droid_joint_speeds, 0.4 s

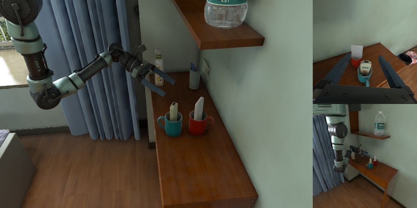R joints -53 -12 -27 118 -65 -77 -116, 303 311 214, 89 18 -41, 20 -98 0, 80. Torso joints 608. Camera 732 -261 682, -51 60 -61, 78 63 -3

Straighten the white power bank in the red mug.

[0.24, 0.70, 0.16, -0.47, 0.87, -0.21, -0.32, 0.00, 0.000]
